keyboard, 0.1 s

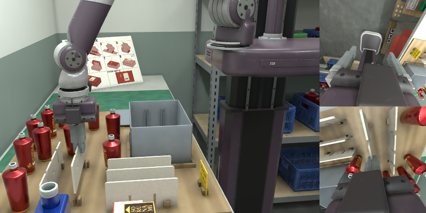R -201 338 670, 0 100 -1, -99 0 -11, 3. L 438 206 614, 0 100 0, -99 0 -11, 94. Base. Camera 1277, 0 33 94, 100 0 0

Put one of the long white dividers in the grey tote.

R> d9 r18 w10 x3
